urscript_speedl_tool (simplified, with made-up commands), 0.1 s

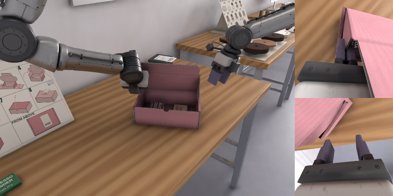R 266 389 819, -29 96 -1, 73 22 64, 54. L -40 411 802, 12 76 63, 99 -2 -16, 2. Base. Camera 1351, -1 49 87, 100 1 0

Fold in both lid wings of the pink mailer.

right: speedl(in_tool([0.039, 0.052, -0.004, 0.30, -0.37, -0.50]), a=5)
right: rq_move(23)
left: speedl(in_tool([0.000, 0.000, 0.000, 0.00, 0.00, 0.00]), a=5)
left: rq_move(255)
set_base([0.000, 0.000, 0.00])
